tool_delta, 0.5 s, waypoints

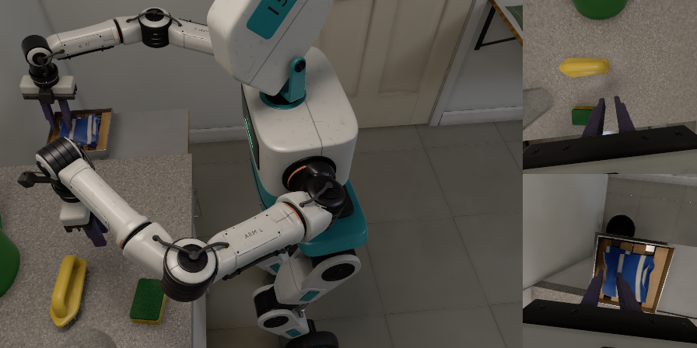R -588 969 962, -10 99 -1, 99 10 9, 31. L -360 880 537, 0 100 0, -10 0 99, 23. Base. Camera 1021, -1 78 63, 100 1 0

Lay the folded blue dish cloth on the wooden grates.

R499532426494500500521 L500500500 B500500500
